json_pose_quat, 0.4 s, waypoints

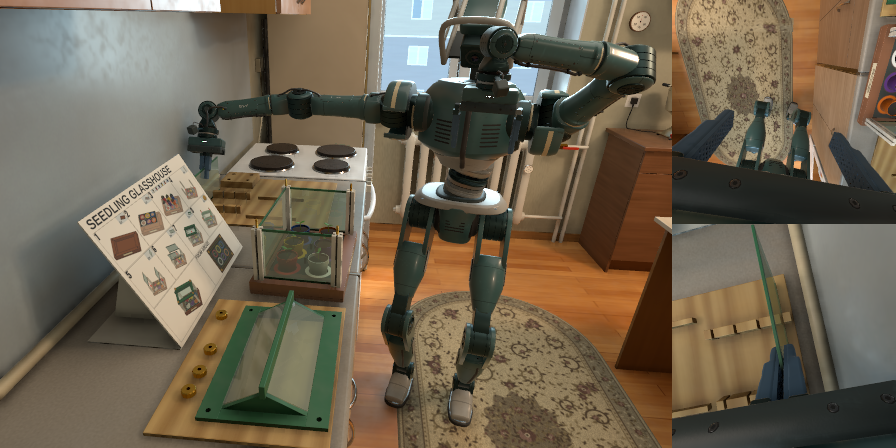R 268 -797 111, 41 9 -91, 26 -97 2, 3. L 414 53 344, 0 0 -100, 0 -100 0, 110. Base. Camera 1432 73 596, -85 -30 -42, -34 94 2
{"right": {"position": [0.268, -0.797, 0.111], "rotation": [0.016, -0.968, -0.129, -0.214], "gripper": 0.003}, "left": {"position": [0.414, 0.053, 0.344], "rotation": [0.000, 1.000, 0.001, 0.000], "gripper": 0.110}, "base": [0.000, 0.000, 0.000]}

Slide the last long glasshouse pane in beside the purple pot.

{"right": {"position": [0.273, -0.785, 0.163], "rotation": [0.016, -0.968, -0.128, -0.214], "gripper": 0.000}, "left": {"position": [0.413, 0.053, 0.344]}}
